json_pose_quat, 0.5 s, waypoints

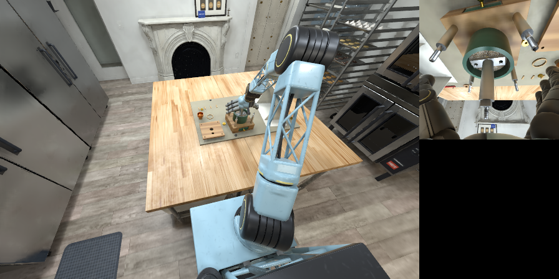R 835 -263 1086, 48 -8 -87, 16 99 0, 152, tips 0 -119 156, 30 117 161, 0 116 161, -30 117 161. Base. Camera 15 186 1793, 62 -14 -77, -22 -98 0
{"arm": {"position": [0.835, -0.263, 1.086], "rotation": [0.251, 0.079, 0.965, -0.019], "gripper": 0.152, "thumb": [0.000, -0.119, 0.156], "index": [0.030, 0.117, 0.161], "middle": [0.000, 0.116, 0.161], "ring": [-0.030, 0.117, 0.161]}, "base": [0.000, 0.000, 0.000]}

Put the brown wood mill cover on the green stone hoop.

{"arm": {"position": [0.833, -0.253, 1.179], "rotation": [0.240, 0.075, 0.968, -0.017], "thumb": [0.000, -0.109, 0.163], "index": [0.030, 0.107, 0.166], "middle": [0.000, 0.108, 0.166], "ring": [-0.030, 0.108, 0.166]}}
